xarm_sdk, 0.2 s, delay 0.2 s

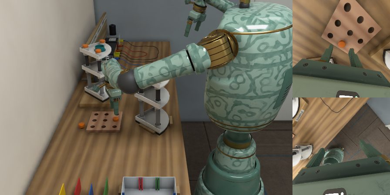R 419 -309 338, 27 0 -96, 0 -100 0, 110. L 529 233 83, -1 0 -100, 83 -55 -1, 50. Base. Camera -344 1190 850, 51 -71 -48, -82 -58 -2
right.set_servo_cartesian([418.7, -309.1, 337.6, 179.7, -15.6, 0.3])
right.set_gripper_position(850)
left.set_servo_cartesian([528.6, 233.1, 82.5, -179.5, 0.1, 56.6])
left.set_gripper_position(385)
base.move(0.0, 0.0, 0.0)

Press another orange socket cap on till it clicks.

right.set_servo_cartesian([418.6, -309.3, 337.4, 179.7, -15.6, 0.3])
left.set_servo_cartesian([528.7, 231.1, 72.7, -179.7, 0.1, 57.1])
base.move(0.1, -0.1, 0.0)
